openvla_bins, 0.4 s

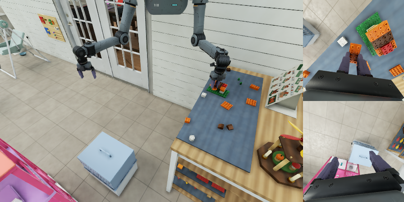R -503 -196 1210, 2 72 70, 100 3 -6, 94. L 469 -112 1131, 2 72 70, 99 -8 5, 24. Base. Camera 1698, -2 -72 -70

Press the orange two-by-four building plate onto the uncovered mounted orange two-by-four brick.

128 128 128 128 128 128 255 149 101 143 127 89 90 2 128 128 128
